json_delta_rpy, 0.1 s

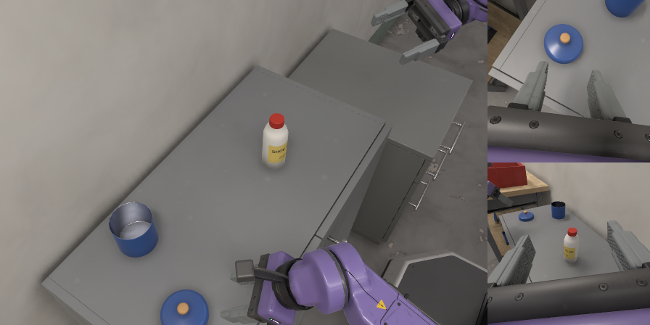R 471 -9 300, 53 83 -16, 84 -49 23, 94. L 470 548 138, 61 21 -77, 35 -94 2, 52. Camera 317 755 827, 34 -51 -79, -83 -56 0

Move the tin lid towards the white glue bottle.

{"left": {"position": {"x": 11.7, "y": 6.1, "z": -10.2}, "rotation": {"roll": 0.7, "pitch": -1.1, "yaw": 0.2}}}
